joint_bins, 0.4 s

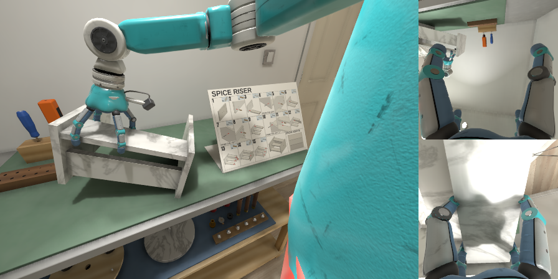R joints 64 51 -66 88 79 -67 -39, 542 -213 209, 19 22 -96, 2 97 23, 113, tips 0 -63 124, 65 0 125, 0 64 124, -63 0 125. L joints 7 83 -56 108 51 42 -41, 401 352 232, 74 -67 -2, 49 57 -66, 126, tips 0 86 115, 86 0 115, 0 -86 115, -86 0 115. Torso joints 622. Base. Head -55 30. Camera 129 -74 401, 50 -71 -50, -82 -58 0

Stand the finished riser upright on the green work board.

143 83 113 58 135 100 105 199 128 128 128 128 128 128 128 128 129 127 128 129 128 128 128 128 128 128 128 255 128 128 128 128 128 128 128 128 128 128 128 128 128 128 128 128 128 128
